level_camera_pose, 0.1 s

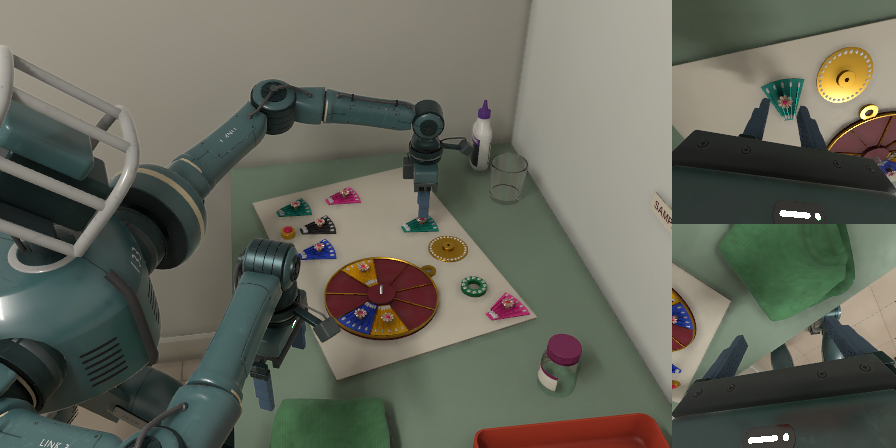R -102 811 684, 0 100 0, -33 0 -94, 110. L 158 907 1207, 0 100 -1, -5 -1 -100, 39. Base. Camera 963, -2 62 79, 100 3 0
R475703421500600500467500406110 L539727552500600499495499400039 B500500500

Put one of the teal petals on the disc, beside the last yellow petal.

L539728552
